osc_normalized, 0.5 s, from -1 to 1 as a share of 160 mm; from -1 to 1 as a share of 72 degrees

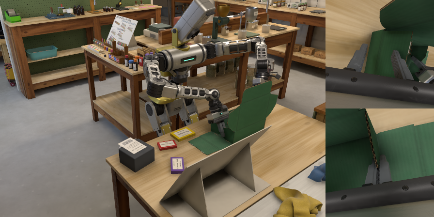R 540 -109 28, 50 0 -87, 0 -100 0, 3. L 543 157 133, 44 -38 -81, 0 -91 42, 50. Base. Camera 1437 -1091 842, -74 50 -46, 57 82 -1

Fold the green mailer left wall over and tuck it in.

[0.000, 0.000, 0.000, 0.000, 0.000, 0.000, 1.00, 0.007, -0.297, -0.243, 0.010, 0.002, 0.002, -0.25, 0.000, 0.000, 0.000]
